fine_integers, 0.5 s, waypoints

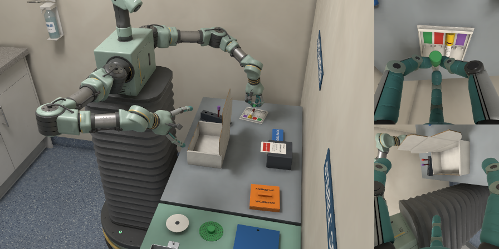R 338 -310 340, 35 74 -57, -54 -34 -77, 142, tips 0 -82 147, 71 41 147, -71 41 147. L 589 276 100, 8 17 -98, -93 -34 -14, 17, tips 0 12 145, 12 -9 143, -20 -11 146. Base. Camera 710 -1453 1191, -23 78 -58, 97 25 -4
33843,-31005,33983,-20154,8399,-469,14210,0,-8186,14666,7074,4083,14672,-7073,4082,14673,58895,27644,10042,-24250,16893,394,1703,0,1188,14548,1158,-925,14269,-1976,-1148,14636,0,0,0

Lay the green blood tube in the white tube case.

33829,-31053,33980,-20146,8394,-469,14210,0,-8180,14669,7068,4079,14675,-7068,4079,14675,61585,27238,8782,-21160,15380,2979,212,0,609,14230,670,-322,13946,-1937,-1123,14638,8,-17,-2
